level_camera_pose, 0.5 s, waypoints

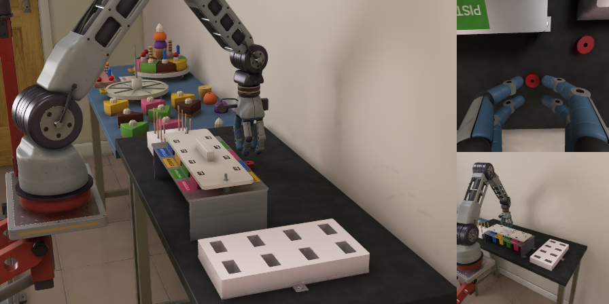R 49 642 1764, 0 100 0, -30 0 95, 29, tips 18 -23 147, 18 23 147, -18 23 146, -18 -23 146. Camera 698, 0 35 94, 100 1 0
R512661691500600500470500595029t500500500i500500500m500500500r500500500

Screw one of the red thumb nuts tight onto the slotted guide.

R512663691501600500470500595027t500502500i500498500
